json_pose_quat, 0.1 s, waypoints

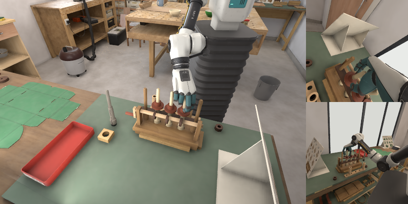R 560 -308 195, 1 0 -100, 98 19 1, 38, tips 15 20 125, 24 73 126, 6 73 126, -10 41 66, -21 39 59. Base. Camera 1037 -431 607, -76 0 -65, -1 100 1
{"arm": {"position": [0.560, -0.308, 0.195], "rotation": [0.003, 0.636, 0.772, 0.001], "gripper": 0.038, "thumb": [0.015, 0.020, 0.125], "index": [0.024, 0.073, 0.126], "middle": [0.006, 0.073, 0.126], "ring": [-0.010, 0.041, 0.066], "little": [-0.021, 0.039, 0.059]}, "base": [0.000, 0.000, 0.000]}

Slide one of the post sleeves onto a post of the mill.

{"arm": {"position": [0.559, -0.308, 0.249], "rotation": [-0.002, 0.636, 0.772, -0.001], "thumb": [0.015, 0.019, 0.124], "index": [0.024, 0.073, 0.125], "middle": [0.006, 0.074, 0.125], "ring": [-0.010, 0.040, 0.065]}}
